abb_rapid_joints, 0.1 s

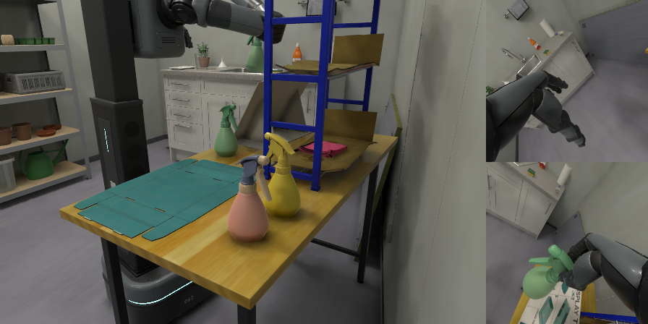R joints 49 57 -29 133 54 -104 65, 522 -142 444, 0 0 -100, 100 0 0, 8, tips 17 30 123, 24 57 125, 6 53 123, -13 56 121. L joints 1 50 22 137 54 -99 24, 459 374 388, 0 0 -100, -100 0 0, 96, tips 17 13 122, 29 -106 123, 6 -107 125, -18 -107 121. Torso joints 728. Base. Camera -671 -1253 413, 66 67 -34, 71 -70 -1
T_ROB_R: MoveAbsJ [49.5,56.5,-29.0,132.7,53.6,-104.0,64.5], vmax, fine, tool0;
T_ROB_R: g_MoveTo 8.0;
T_ROB_R: Set_thumb [17.0,30.4,123.1];
T_ROB_R: Set_index [24.4,57.2,125.0];
T_ROB_R: Set_middle [5.6,52.6,123.3];
T_ROB_R: Set_ring [-13.4,56.3,120.9];
T_ROB_L: MoveAbsJ [0.8,50.4,21.7,137.1,53.6,-99.2,24.3], vmax, fine, tool0;
T_ROB_L: g_MoveTo 96.0;
T_ROB_L: Set_thumb [16.9,12.6,122.0];
T_ROB_L: Set_index [29.1,-106.0,123.5];
T_ROB_L: Set_middle [5.6,-106.9,124.6];
T_ROB_L: Set_ring [-18.0,-107.0,121.0];
Set_torso [728.2];
Set_base [0.0,0.0,0.0];

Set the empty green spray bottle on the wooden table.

T_ROB_R: MoveAbsJ [49.4,56.6,-28.8,133.1,53.7,-104.1,64.7], vmax, fine, tool0;
T_ROB_R: g_MoveTo 0.0;
T_ROB_R: Set_thumb [21.1,64.1,108.3];
T_ROB_R: Set_index [22.4,33.5,113.1];
T_ROB_R: Set_middle [5.6,45.7,119.5];
T_ROB_R: Set_ring [-13.4,50.3,118.4];
T_ROB_L: MoveAbsJ [0.6,50.3,22.0,137.4,53.7,-99.3,24.3], vmax, fine, tool0;
Set_base [-2.1,0.0,0.0];
